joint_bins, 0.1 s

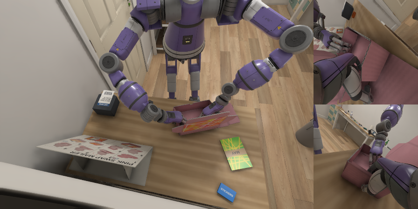R joints 82 43 -93 84 120 -47 -81, 437 -91 28, -1 14 -99, -13 98 14, 15, tips 15 39 123, 21 68 124, 4 69 124, -13 69 121. L joints 106 37 -139 108 1 -23 42, 437 103 0, 46 15 -87, -6 99 14, 28, tips 16 -17 107, 17 -76 102, 6 -43 73, -10 -40 66. Torso joints 478. Base. Camera 813 -128 828, -53 -8 -84, 1 99 -10

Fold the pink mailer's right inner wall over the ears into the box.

128 128 128 128 128 128 129 1 128 128 128 128 128 128 128 128 128 128 128 128 128 128 128 128 128 128 128 63 128 128 128 129 129 128 128 128 128 128 128 128 128 128 128 128
